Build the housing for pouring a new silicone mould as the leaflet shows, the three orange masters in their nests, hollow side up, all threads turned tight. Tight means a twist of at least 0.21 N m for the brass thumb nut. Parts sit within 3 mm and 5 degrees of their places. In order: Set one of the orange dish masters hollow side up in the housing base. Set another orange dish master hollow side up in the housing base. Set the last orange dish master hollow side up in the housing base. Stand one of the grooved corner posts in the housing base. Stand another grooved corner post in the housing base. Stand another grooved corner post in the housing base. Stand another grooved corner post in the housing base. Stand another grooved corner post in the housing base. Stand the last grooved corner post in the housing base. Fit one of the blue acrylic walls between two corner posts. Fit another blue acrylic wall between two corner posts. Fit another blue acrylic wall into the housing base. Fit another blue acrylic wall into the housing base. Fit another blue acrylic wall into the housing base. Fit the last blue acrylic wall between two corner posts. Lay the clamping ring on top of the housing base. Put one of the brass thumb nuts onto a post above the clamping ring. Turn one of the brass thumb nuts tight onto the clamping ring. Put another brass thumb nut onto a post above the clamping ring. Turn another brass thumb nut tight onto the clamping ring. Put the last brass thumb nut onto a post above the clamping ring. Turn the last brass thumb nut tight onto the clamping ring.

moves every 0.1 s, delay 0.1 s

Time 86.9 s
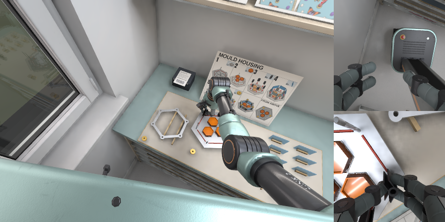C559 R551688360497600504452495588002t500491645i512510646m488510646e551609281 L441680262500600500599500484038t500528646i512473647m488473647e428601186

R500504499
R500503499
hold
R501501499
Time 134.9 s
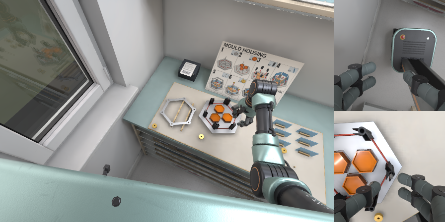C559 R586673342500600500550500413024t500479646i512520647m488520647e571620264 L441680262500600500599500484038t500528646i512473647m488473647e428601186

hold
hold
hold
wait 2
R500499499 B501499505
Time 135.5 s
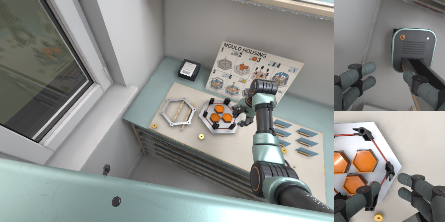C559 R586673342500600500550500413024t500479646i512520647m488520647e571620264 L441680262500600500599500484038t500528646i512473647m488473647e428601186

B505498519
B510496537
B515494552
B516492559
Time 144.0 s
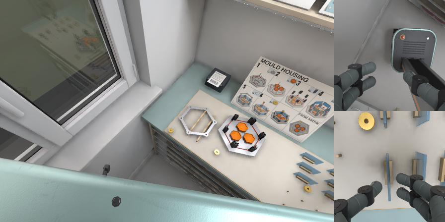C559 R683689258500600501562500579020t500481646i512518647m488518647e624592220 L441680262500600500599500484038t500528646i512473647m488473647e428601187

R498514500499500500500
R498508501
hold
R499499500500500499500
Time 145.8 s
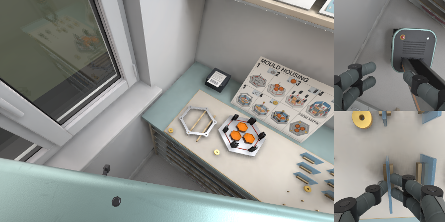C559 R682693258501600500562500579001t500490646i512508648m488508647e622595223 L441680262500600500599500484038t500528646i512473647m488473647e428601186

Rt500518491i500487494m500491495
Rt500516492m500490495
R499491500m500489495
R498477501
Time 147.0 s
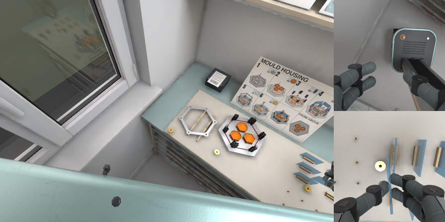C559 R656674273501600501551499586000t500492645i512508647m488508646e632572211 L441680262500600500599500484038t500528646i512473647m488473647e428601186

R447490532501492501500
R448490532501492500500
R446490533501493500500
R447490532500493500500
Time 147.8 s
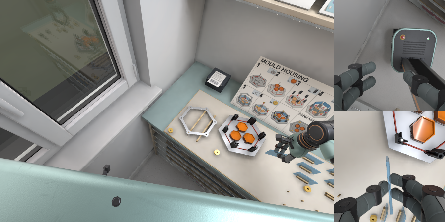C559 R612667301501600503532497595000t500492645i512508647m488508646e606613222 L441680262500600500599500484038t500528646i512473647m488473647e428601186

R454501527500494500500
R464507520500495500500
R476512513501497500500
R489517506
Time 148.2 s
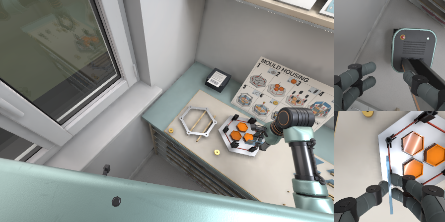C559 R595669311501600503524497597000t500492645i512508647m488508646e587624232 L441680262500600500599500484038t500528646i512473647m488473647e429601186

R497517501
R501510498
hold
hold
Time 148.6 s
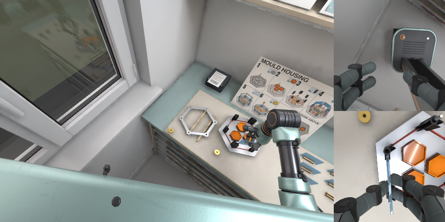C559 R594674312501600504523496597000t500492645i512508647m488508646e584625232 L441680262500600500599500484038t500528646i512473647m488473647e428601186

R499499500
R499500500
R499502500
R500504499500501499500
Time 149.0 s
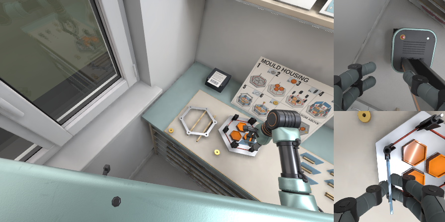C559 R594675312501600504523496597000t500492645i512508647m488508646e584625232 L441680262500600500599500484038t500528646i512473647m488473647e428601186

R500505499
R499505499
R499505500
R499505500
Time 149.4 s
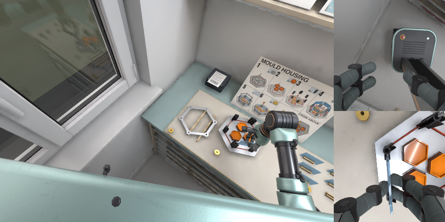C559 R594677312502600504524496597000t500492645i512508647m488508646e582625232 L441680262500600500599500484038t500528646i512473647m488473647e428601186

R499505500
R500505499
R500505499
R500505499
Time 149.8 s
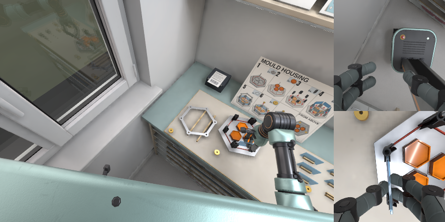C559 R594680312502600504524496597000t500492645i512508647m488508646e582626232 L441680262500600500599500484038t500528646i512473647m488473647e428601186

R499505500
R499505500
R500505500
R500505499
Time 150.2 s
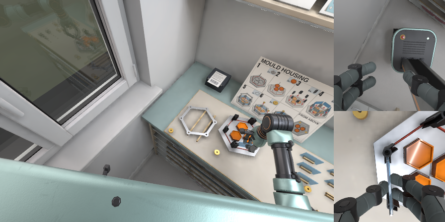C559 R594682312502600504524496597000t500492645i512508647m488508646e581626232 L441680262500600500599500484038t500528646i512473647m488473647e428601186

R500505499
R499505499
R499505500
R499505500
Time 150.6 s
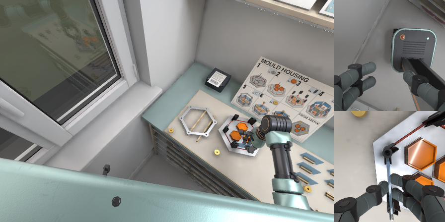C559 R594685312502600504524496597000t500492645i512508647m488508646e580626232 L441680262500600500599500484038t500528646i512473647m488473647e428601186

R500504500
R500505500
R500505500
R500504499
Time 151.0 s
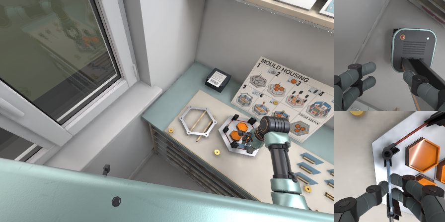C559 R594687313502600504524496597000t500492645i512508647m488508646e580626232 L441680262500600500599500484038t500528646i512473647m488473647e428601186

R500503499
hold
R499501500
R499502499i500488495m500488494
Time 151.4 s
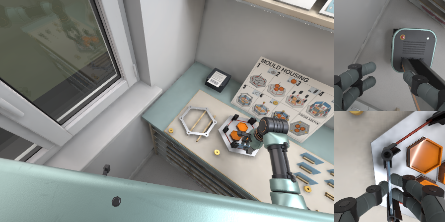C559 R594688313502600504524496597000t500492645i512508647m488508646e579626232 L441680262500600500599500484038t500528646i512473647m488473647e428601186

hold
R500499499
hold
hold
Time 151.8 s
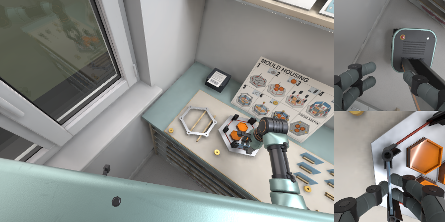C559 R594688312502600504524496597000t500492645i512508647m488508646e580626232 L441680262500600500599500484038t500528646i512473647m488473647e428601186

hold
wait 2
Rt500507497i500494498m500494498
Rt500500499i500499500m500499500
Rt500498500i500501500m500501500
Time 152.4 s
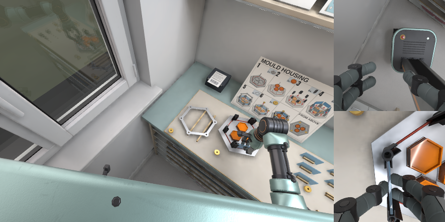C559 R594688312502600504524496597000t500491646i512508647m488509647e580626232 L441680262500600500599500484038t500528646i512473647m488473647e428601186

Rt500498500i500503500m500503500
Rt500497500i500504500m500504500
Rt500492500i500509500m500508500
Ri500507500
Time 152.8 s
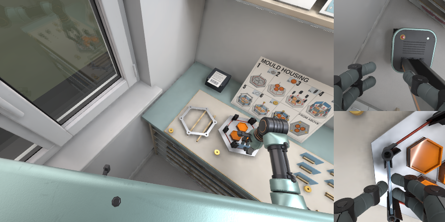C559 R594688312502600504524496597005t500489646i512511647m488511647e580626232 L441680262500600500599500484038t500528646i512473647m488473647e428601186

Rm500504500
Rm500502500
hold
hold
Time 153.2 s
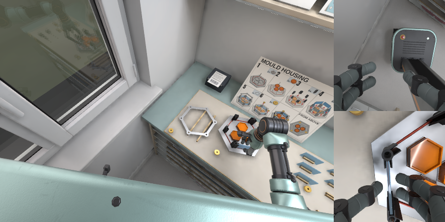C559 R594688312502600504524496597018t500482646i512517647m488517647e580626232 L441680262500600500599500484038t500528646i512473647m488473647e428601186

hold
R499492500
R499479500
R501470499
R502469498
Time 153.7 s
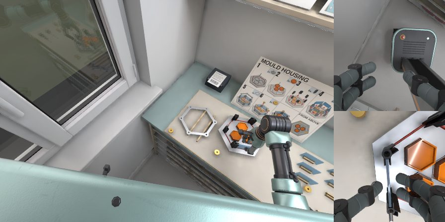C559 R594683312502600504524496597018t500482646i512517647m488517647e580626232 L441680262500600500599500484038t500528646i512473647m488473647e428601186

R510473493499502500500
R523481486499505501500
R537489479499507501500
R547495474500509501500
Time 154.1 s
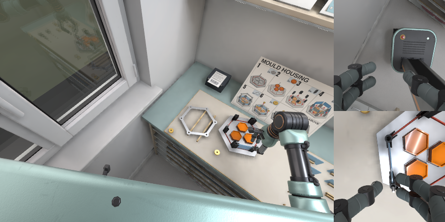C559 R603673307501600503530497595018t500482646i512517647m488517647e595620227 L441680262500600500599500484038t500528646i512473647m488473647e428601186

R551498472500510500500
R552499471500510500500
R551499471499510500500
R551499472499510501500
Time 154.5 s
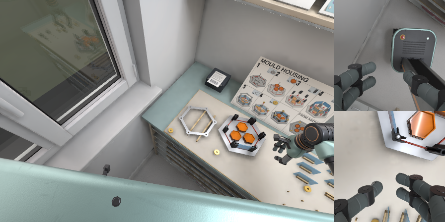C559 R624673295501600502544498590018t500482646i512517647m488517647e615603216 L441680262500600500599500484038t500528646i512473647m488473647e428601186

R552499472500510501500
R552499471500510500500
R547501473500509500500
R543505476500508500500
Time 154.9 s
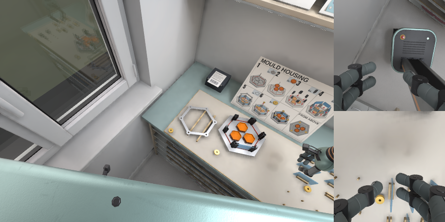C559 R646673283501600501556498583018t500482646i512517647m488517647e628583212 L441680262500600500599500484038t500528646i512473647m488473647e428601186

R533512482500506500500
R525523486499505500500
R514528492499503500500
R505525496
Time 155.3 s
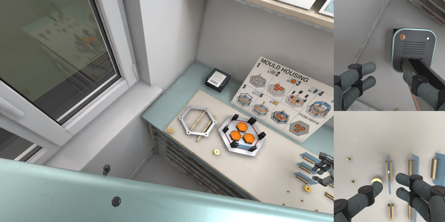C559 R658681277500600501562499578018t500482646i512517647m488517647e625589213 L441680262500600500599500484038t500528646i512473647m488473647e428601186

R501517499
R499507500
hold
hold
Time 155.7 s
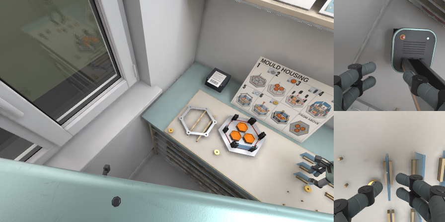C559 R658686277500600501562499578018t500482646i512517647m488517647e622594214 L441680262500600500599500484038t500528646i512473647m488473647e428601186

hold
R499507499
R498515499
R497517500
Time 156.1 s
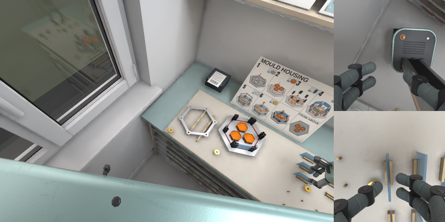C559 R658689277500600501562499578018t500482646i512517647m488517647e620596215 L441680262500600500599500484038t500528646i512473647m488473647e428601186

R498513500499500500500
R499507500
hold
hold
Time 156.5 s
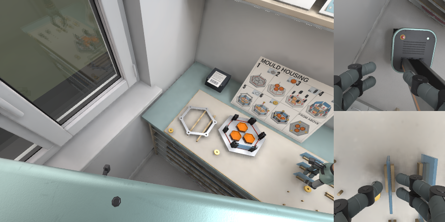C559 R658693277500600500562500578018t500482646i512517647m488517647e618600218 L441680262500600500599500484038t500528646i512473647m488473647e428601186

hold
Rt500505500i500494500m500495500
hold
Rt500505500i500494500m500495500
Rt500505500i500494500m500495500
Rt500505500i500494500m500495500
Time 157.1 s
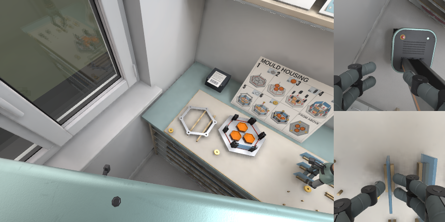C559 R658693277500600500562500578008t500487646i512512647m488512647e618600218 L441680262500600500599500484038t500528646i512473647m488473647e428601186

Rt500505500i500494500m500495500
Rt500505500i500495499m500495500
Rt500502499i500497498m500499499
Rt500507497i500494497m500495498
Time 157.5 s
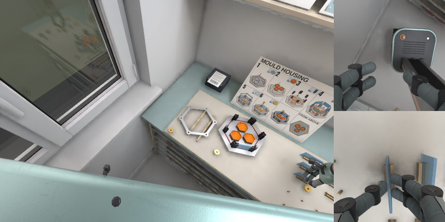C559 R658693277500600500562500578001t500490646i512508648m488509647e618600218 L441680262500600500599500484038t500528646i512473647m488473647e428601186

Rt500512493i500489495m500491495
Rt500515492i500487494m500489495
hold
R499491500i500487494m500489495
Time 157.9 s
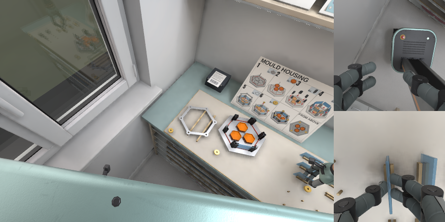C559 R658693277500600500562500578000t500492645i512507647m488508646e618600218 L441680262500600500599500484038t500528646i512473647m488473647e428601186

R499477499
R499462500501500500500
R498451501501501500500
R493450507501502500500
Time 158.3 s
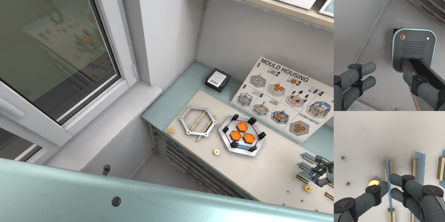C559 R658680277501600501563499578000t500492645i512507647m488508646e626586212 L441680262500600500599500484038t500528646i512473647m488473647e428601186

R487457516500505500500
R480471527500508500500
R474482538500511500500
R470492545501512500500
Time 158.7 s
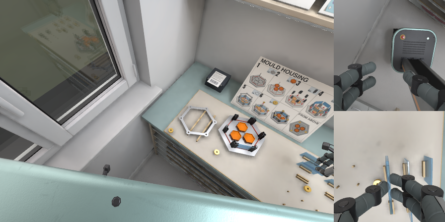C559 R651667288501600501571499571000t500492645i512507647m488508646e629582215 L441680262500600500599500484038t500528646i512473647m488473647e428601186

R468496549501513500500
R467498550500514499500
R466499551500515499500
R465499551500515499500
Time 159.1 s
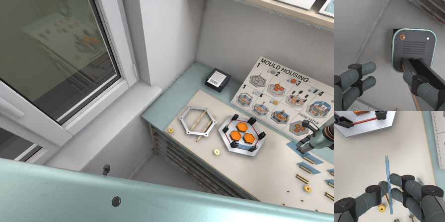C559 R637666308502600501583498555000t500492645i512507647m488508646e615605231 L441680262500600500599500484038t500528646i512473647m488473647e428601186

R466499550500514499500
R467499548501513499500
R468500547501513499500
R472504540501512499500
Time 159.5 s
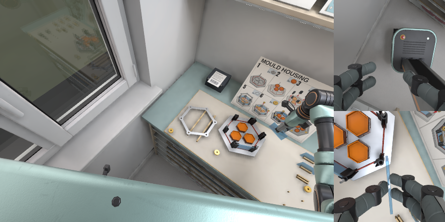C559 R624666329502600501593497537000t500492645i512507647m488508646e599613253 L441680262500600500599500484038t500528646i512473647m488473647e428601186

R479510530500509499500
R487515517500505499500
R494518506501502499500
R499515500
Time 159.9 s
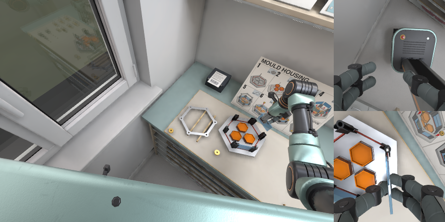C559 R618672338504600501596496529000t500492645i512507647m488508646e591613262 L441680262500600500599500484038t500528646i512473647m488473647e428601185

R501508498
hold
hold
hold
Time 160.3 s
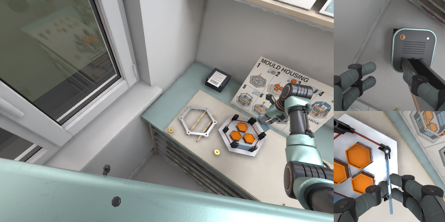C559 R618674338504600501596496529000t500492645i512507647m488508646e590614262 L441680262500600500599500484038t500528646i512473647m488473647e428601186

R499500499500501500500
R499502499500502500500
R499504499501502500500
R499505499
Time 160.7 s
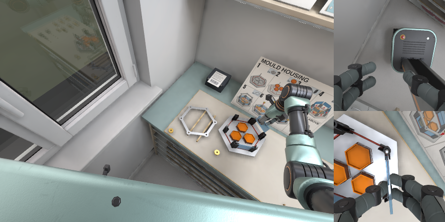C559 R618675338504600501596496527000t500492645i512507647m488508646e590614262 L441680262500600500599500484038t500528646i512473647m488473647e428601186

R499505498
R499504499
R500505499
R500505499
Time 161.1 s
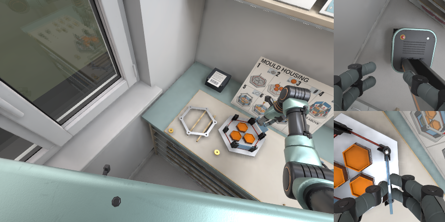C559 R618678338504600502596496527000t500492645i512507647m488508646e590614262 L441680262500600500599500484038t500528646i512473647m488473647e428601186

R499504499
R499504499
R499504499
R499505499
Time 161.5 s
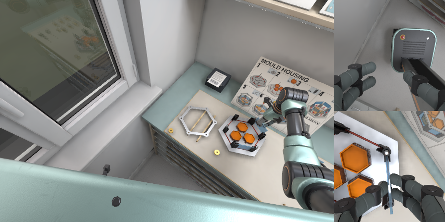C559 R618681338504600502596496527000t500492645i512507647m488508646e589614262 L441680262500600500599500484038t500528646i512473647m488473647e428601186

R499505499
R499505499
R500504499
R500504499
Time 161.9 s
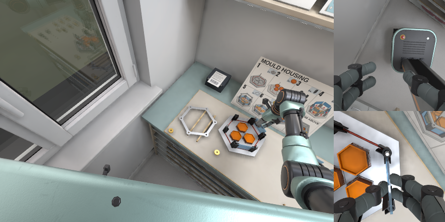C559 R618683338504600502596496527000t500492645i512507647m488508646e589614263 L441680262500600500599500484038t500528646i512473647m488473647e428601186

R500504499
R499505499
R499504500
R499504499
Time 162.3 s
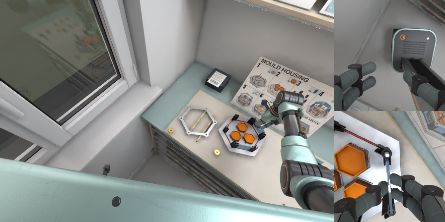C559 R618686338504600502596496527000t500492645i512507647m488508646e588614263 L441680262500600500599500484038t500528646i512473647m488473647e428601186

R500504499
R500505499
R500504500
R499502499
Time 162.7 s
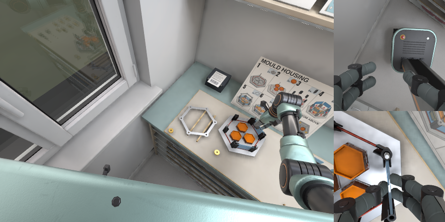C559 R618688338504600502596496527000t500492645i512507647m488508646e588614264 L441680262500600500599500484038t500528646i512473647m488473647e428601186

R499501499
hold
R499501499
hold
